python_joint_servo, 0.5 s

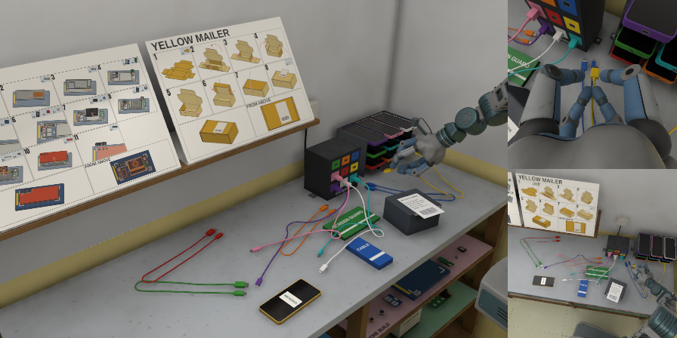R joints 37 -16 34 113 -37 5 87, 678 -72 90, 54 44 -72, 5 -87 -49, 21, tips 0 -31 157, 30 0 157, 0 10 155, -10 0 155. Torso joints 579. Base. Camera -368 1014 854, 78 -41 -47, -47 -88 -1
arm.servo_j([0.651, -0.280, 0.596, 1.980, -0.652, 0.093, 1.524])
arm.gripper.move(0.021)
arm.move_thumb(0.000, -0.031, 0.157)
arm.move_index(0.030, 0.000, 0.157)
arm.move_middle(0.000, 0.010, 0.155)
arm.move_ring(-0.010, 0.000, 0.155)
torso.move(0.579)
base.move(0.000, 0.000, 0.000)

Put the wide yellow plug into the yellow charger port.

arm.servo_j([0.618, -0.237, 0.613, 2.111, -0.518, -0.156, 1.634])
arm.gripper.move(0.007)
arm.move_middle(0.000, -0.009, 0.143)
arm.move_ring(0.009, 0.000, 0.143)
